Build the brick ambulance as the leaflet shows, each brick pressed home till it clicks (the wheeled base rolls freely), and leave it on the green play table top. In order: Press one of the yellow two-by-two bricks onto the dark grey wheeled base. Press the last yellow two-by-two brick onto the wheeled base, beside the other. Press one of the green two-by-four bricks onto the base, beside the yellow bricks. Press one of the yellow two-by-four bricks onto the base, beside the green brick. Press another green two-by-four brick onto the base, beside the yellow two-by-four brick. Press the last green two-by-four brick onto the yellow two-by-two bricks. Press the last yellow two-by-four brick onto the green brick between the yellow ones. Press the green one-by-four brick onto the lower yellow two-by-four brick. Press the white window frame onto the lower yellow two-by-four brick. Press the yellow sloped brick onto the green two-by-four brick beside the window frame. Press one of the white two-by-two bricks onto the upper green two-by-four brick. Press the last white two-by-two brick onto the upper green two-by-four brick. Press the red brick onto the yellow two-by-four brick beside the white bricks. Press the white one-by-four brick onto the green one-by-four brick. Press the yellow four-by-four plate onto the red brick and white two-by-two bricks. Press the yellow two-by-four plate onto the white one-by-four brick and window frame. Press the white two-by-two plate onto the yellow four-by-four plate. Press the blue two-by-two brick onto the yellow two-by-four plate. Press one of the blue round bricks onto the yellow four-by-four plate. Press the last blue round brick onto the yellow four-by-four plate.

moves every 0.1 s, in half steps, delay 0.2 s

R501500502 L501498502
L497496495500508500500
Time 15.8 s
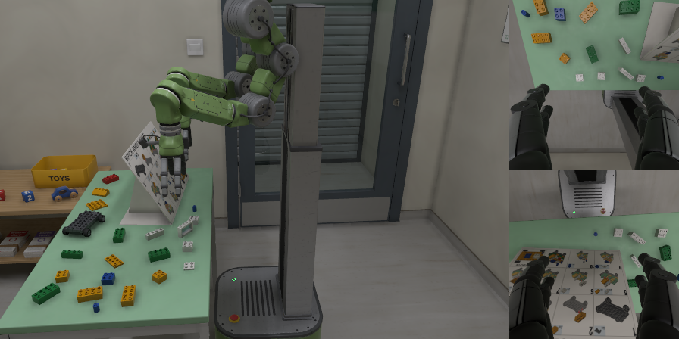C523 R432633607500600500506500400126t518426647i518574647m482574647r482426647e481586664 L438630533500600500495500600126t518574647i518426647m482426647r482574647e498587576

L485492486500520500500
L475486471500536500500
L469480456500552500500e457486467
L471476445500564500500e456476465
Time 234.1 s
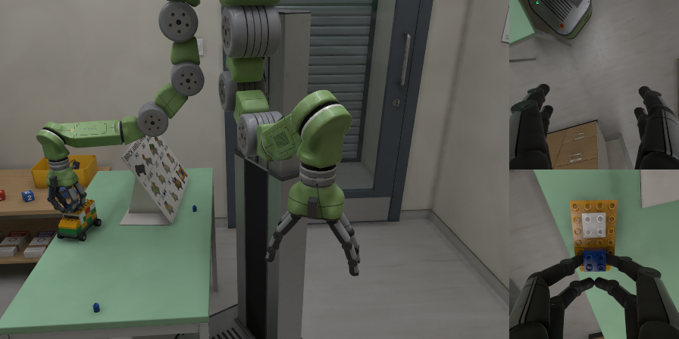C523 R342666559500600502598500481032t519477646i518525646m482508642r482491641e416594574 L524609408500600500596500473126t518574647i518426647m482426647r482574647e502574476

R502462496500492500500t500502501i500498501m500507503r500493504
R509446479498474501500t500505500i500495500r500498502
R520442459500454500500r500501501
R533448440500440500500t500501500m500499500r500502500
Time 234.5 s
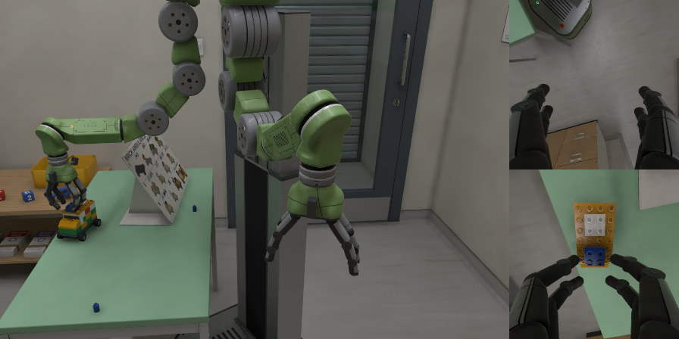C523 R342661558500600501599500486042t519472647i518530647m482525646r482475646e417593574 L524609408500600500596500473126t518574647i518426647m482426647r482574647e502574476

R543458423499434498500t500506499i500491498m500491498r500509498
R551472417499432498500t500501500i500497500m500499500r500501500
R557488415499430498500r500498500
R562500414499430498500m500504501r500496501
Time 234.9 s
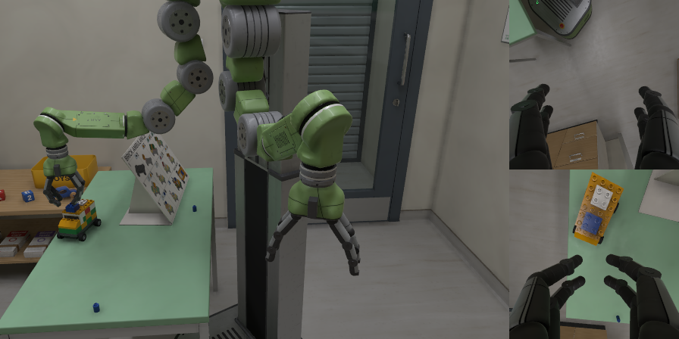C523 R349651544499600501596501529030t519477646i518523646m482521646r482480646e421591572 L524609408500600500596500473126t518574647i518426647m482426647r482574647e502574476

R560506415499430498500
R560514415499430498500
R560518415499430498500
R558522417499430498500
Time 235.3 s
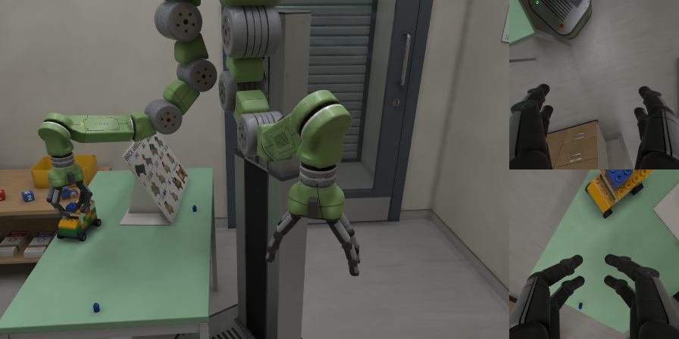C523 R361651526499600501569500572031t519476646i518524647m482524647r482476647e426590569 L524609408500600500596500473126t518574647i518426647m482426647r482574647e502574476

R558524417499432498500
R557528418497432500500
R554530417496430498500
R554536420498430497500
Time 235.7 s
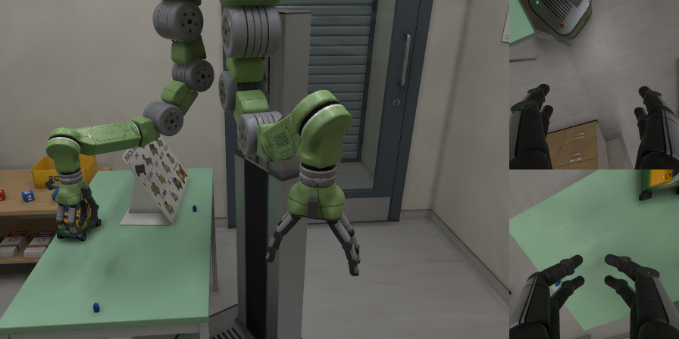C523 R374656508499600502525499597031t519476647i518524647m482524647r482476647e427591564 L524609408500600500596500473126t518574647i518426647m482426647r482574647e502574476

R551540420497432500500
R548548422497432500500
R547552425497430500500
R543554430497434500500
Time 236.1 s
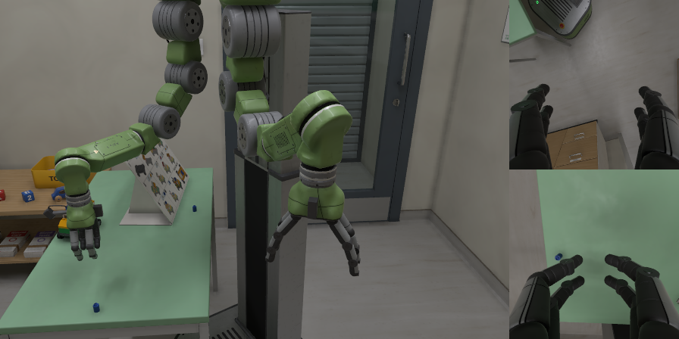C523 R385664490500600501474499597031t519476647i518524647m482524647r482476647e426590556 L524609408500600500596500473126t518574647i518426647m482426647r482574647e502574476

R541552437497438500500
R532542452497452500500
R523530467497466500500
R511516485497482500500
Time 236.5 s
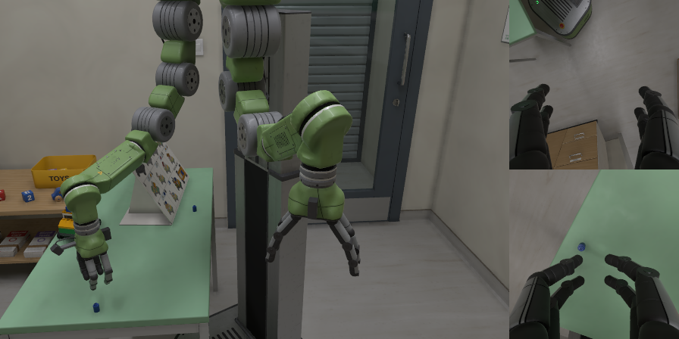C523 R394675476500600502433499574031t519476647i518524647m482524647r482476647e424589543 L524609408500600500596500473126t518574647i518426647m482426647r482574647e502574477

hold
R500500503497500500500
hold
R500502503
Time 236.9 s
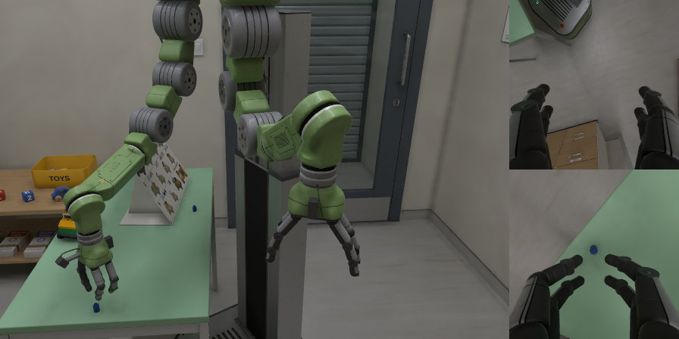C523 R396679472500600501425499566031t519476647i518524647m482524647r482476647e424588538 L524609408500600500596500473126t518574647i518426647m482426647r482574647e502574477

R500526503
R500550500t500503500i500497500m500497500r500503500
R501554502t500505500i500495500m500495500r500505500
R500540503497500500500i500495500m500495500r500505500
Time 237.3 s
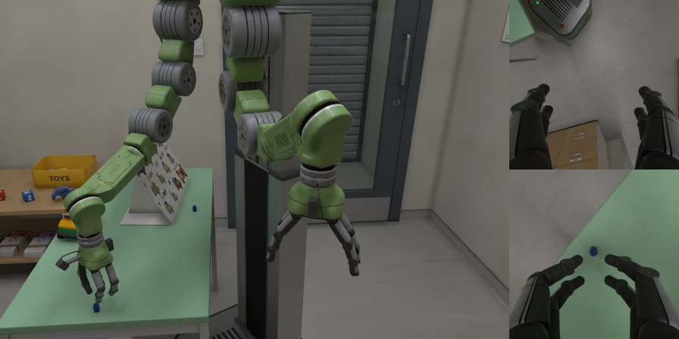C523 R396682473500600501425500567031t519476647i518524647m482524647r482476647e423588538 L524609408500600500596500473126t518574647i518426647m482426647r482574647e502574477

R500526503t500505500i500495500m500495500r500505500
R500514503t500505500i500495500m500495500r500505500
Rt500505500i500495500m500495500r500505500
R502502503t500505500i500495500m500495500r500506500
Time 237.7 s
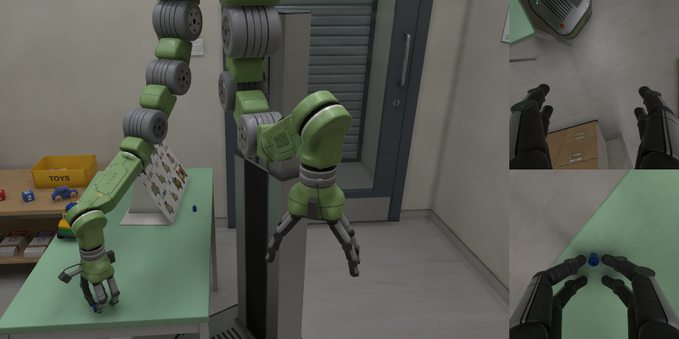C523 R396690472500600500425500567019t519482647i518518647m482518647r482482647e421587533 L524609408500600500596500473126t518574647i518426647m482426647r482574647e502574477

Rt500505500i500495500m500495500r500506500
R500500503t500501499i500497499m500498499r500502499
R500500503t500504498i500491496m500494497r500506497
Rt500507496i500486494m500490495r500509495
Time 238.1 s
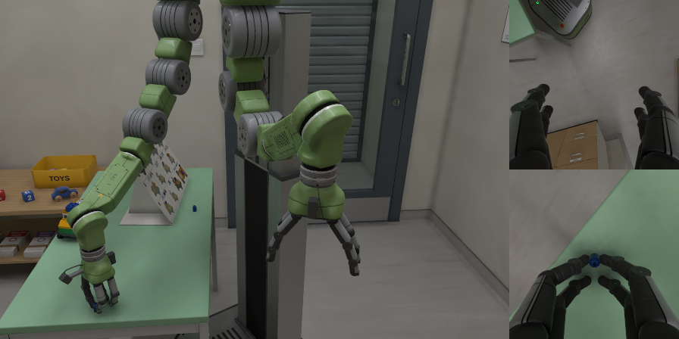C523 R396691472500600499425500567012t519487647i518515648m482512647r482488647e421586532 L524609408500600500596500473126t518574647i518426647m482426647r482574647e502574477

R501500502t500509496m500490495r500510495
Rt500510496i500487495m500493497
Rt500509497r500506498
R500498503
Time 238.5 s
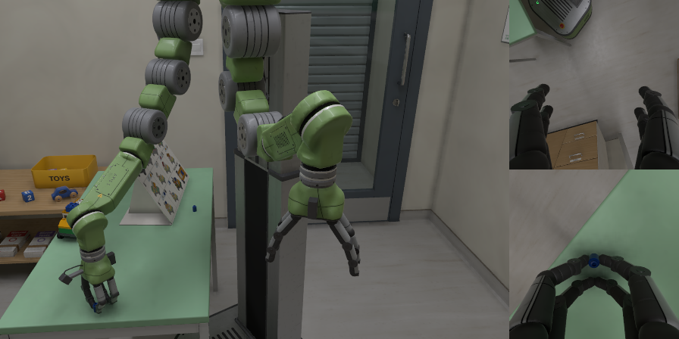C523 R396691472500600500425500567010t519487646i518514646m482506643r482494643e421586532 L524609408500600500596500473126t518574647i518426647m482426647r482574647e502574477

R500496503i500486495
R500490503500502500500
R500476503500504500500
R500464507500510500500
R496454515500530500500
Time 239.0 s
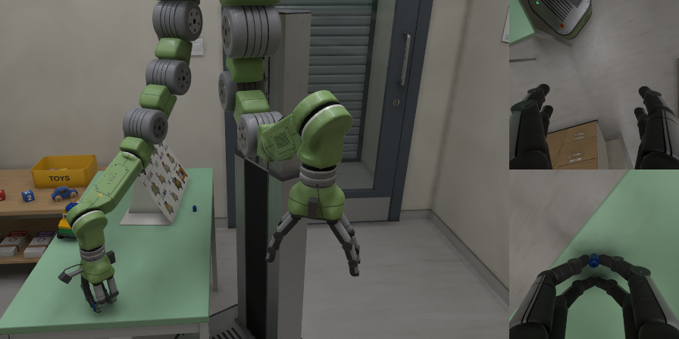C523 R395690472500600500426500567010t519487646i518514647m482507643r482494644e421587533 L524609408500600500596500473126t518574647i518426647m482426647r482574647e502574477

R490452527500552500500
R483452539500564500500
R481452546500570500500
R476456549502574499500
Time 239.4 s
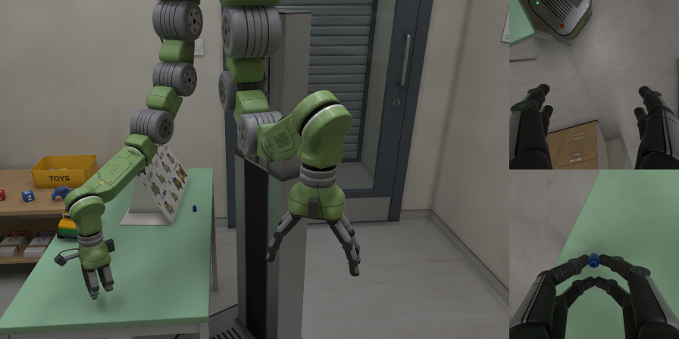C523 R394681476500600499446501584010t519487646i518514647m482507643r482494644e424589541 L524609408500600500596500473126t518574647i518426647m482426647r482574647e502574477

R474462553502574499500
R472466557502574499500
R470470558503574500500
R470474558503574500500
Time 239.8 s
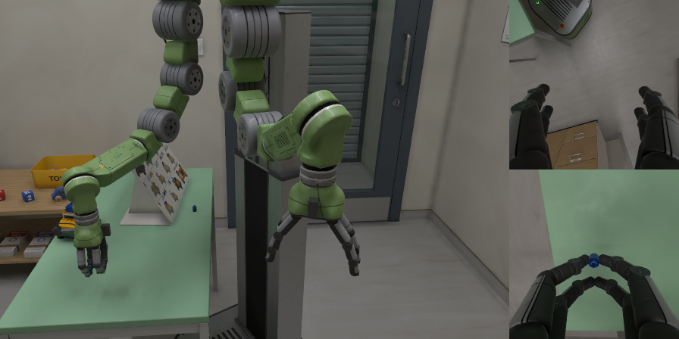C523 R389672486500600499495501600010t519487646i518514647m482507643r482494644e426592551 L524609408500600500596500473126t518574647i518426647m482426647r482574647e502574477

R470478561502574499500
R468480562500572500500
R468482562501572502500
R470482561503572500500
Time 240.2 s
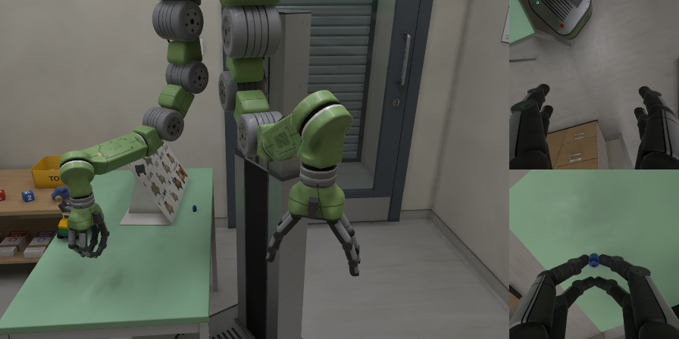C523 R383667498500600499547501588010t519487646i518513647m482507643r482494644e427593560 L524609408500600500596500473126t518574647i518426647m482426647r482574647e502574476

R468484562502572499500
R467486560500572500500
R468488562501572502500
R468488562503572500500
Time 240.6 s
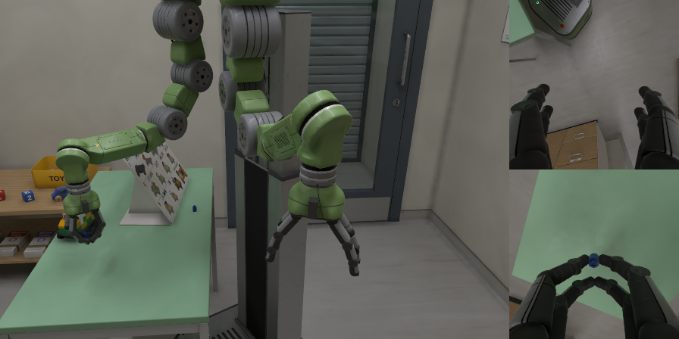C523 R376663511500600499585500552010t519487646i518513647m482507643r482494644e429594566 L524609408500600500596500473126t518574647i518426647m482426647r482574647e502574476

R468490562502570499500
R468490562500570500500
R468492562501572502500
R468492562503572500500
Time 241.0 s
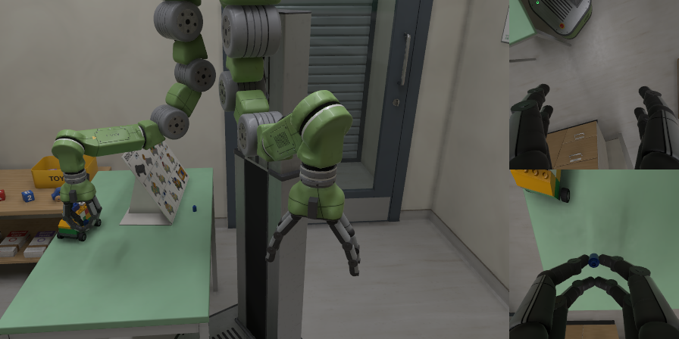C523 R369661524500600500600500503010t519487646i518513647m482507643r482494644e430595570 L524609408500600500596500473126t518574647i518426647m482426647r482574647e502574476

R466492563502572499500
R466494563500572500500
R468494562500572500500
R468494562503572500500
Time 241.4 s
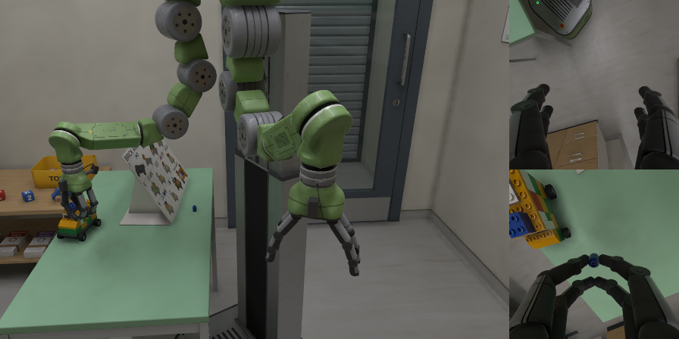C523 R362659537500600500587500451010t519487646i518513647m482507643r482494644e430596573 L524609408500600500596500473126t518574647i518426647m482426647r482574647e502574476

R468494562503570500500
R468494562501572502500
R468496562500572500500
R468496562500572500500
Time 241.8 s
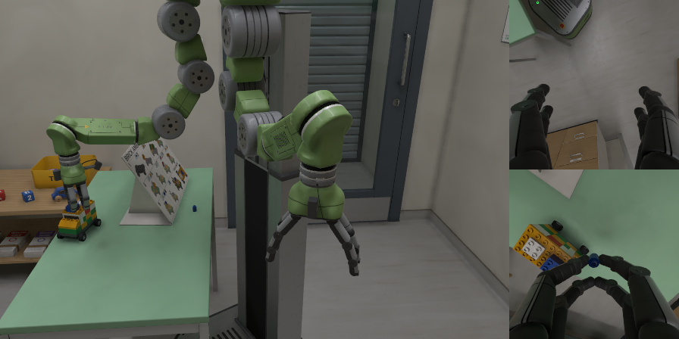C523 R355658549500600500551500414010t519487646i518513647m482507643r482494644e428596574 L524609408500600500596500473126t518574647i518426647m482426647r482574647e502574476

R468496562500570500500
R469498564503572500500
R468498562503572500500
R469500564501572502500
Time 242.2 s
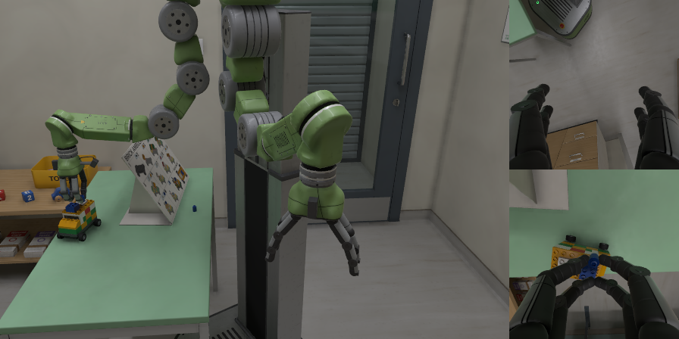C523 R348658562501600499501499400010t519487646i518513647m482507643r482494644e424596575 L524609408500600500596500473126t518574647i518426647m482426647r482574647e502574476

R469500564500572500500
R471504563500572500500
R471506563501570502500
R475510555501564502500
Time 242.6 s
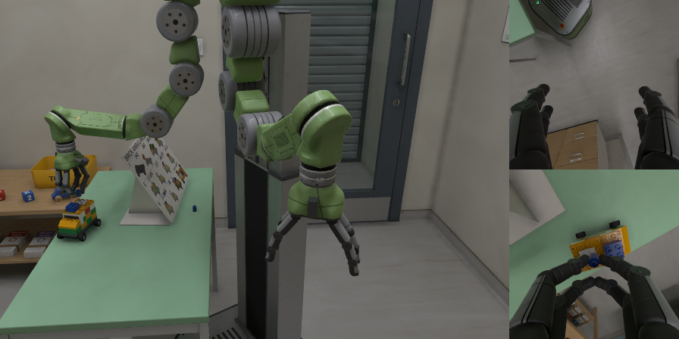C523 R341658575501600499450500414010t519487646i518513647m482507643r482494644e419596578 L524609408500600500596500473126t518574647i518426647m482426647r482574647e502574476

R481514546500554500500
R488524528500532500500
R497532510
R503522500
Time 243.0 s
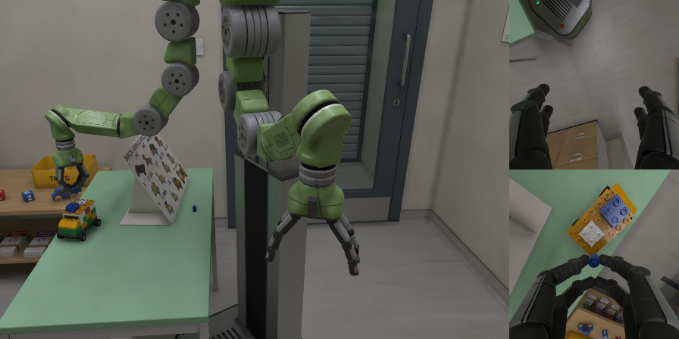C523 R336661586501600499418500443010t519487646i518513647m482507643r482494644e413596580 L524609408500600500596500473126t518574647i518426647m482426647r482574647e502574476

hold
hold
R501498502501500502500
hold
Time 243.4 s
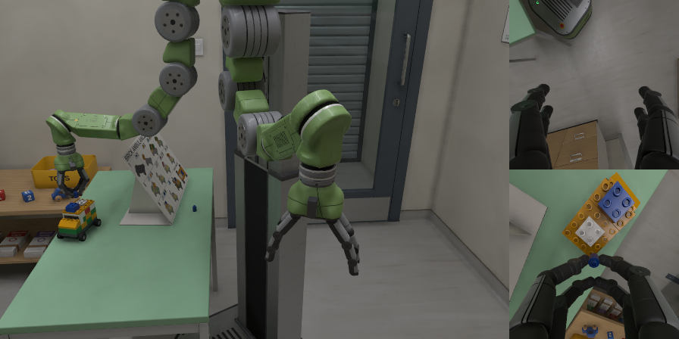C523 R336665586501600499417500444010t519487646i518513647m482507643r482494644e412596581 L524609408500600500596500473126t518574647i518426647m482426647r482574647e502574476

R503500500t500514494i500481491m500488495r500512494
R510502497501500502500t500516493i500478490m500485493r500514493
R513502498t500517492i500477489r500515492
Rm500485492
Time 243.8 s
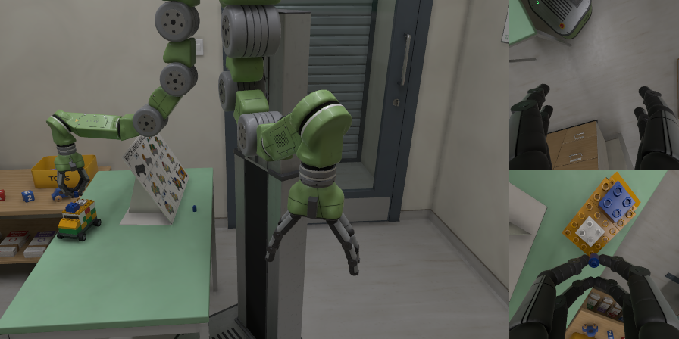C523 R337665586500600500417500444010t519487646i518513646m482506643r482495644e413596581 L524609408500600500596500473126t518574647i518426647m482426647r482574647e502574476

hold
hold
hold
R503502500
R506504501503500500500
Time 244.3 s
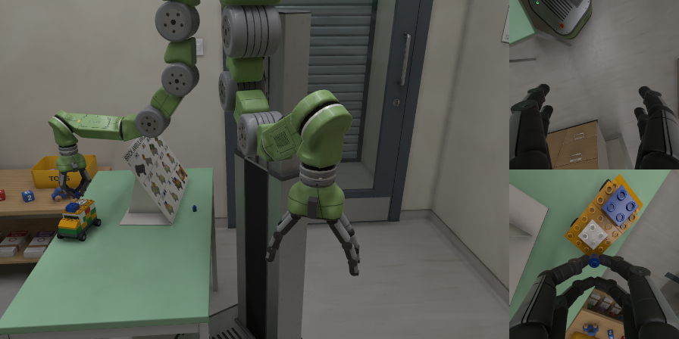C523 R338665586500600500417500444009t519488646i518513646m482505643r482495644e415597580 L524609408500600500596500473126t518574647i518426647m482426647r482574647e502574476

R506506501
R503504500
R498502501
R497502502
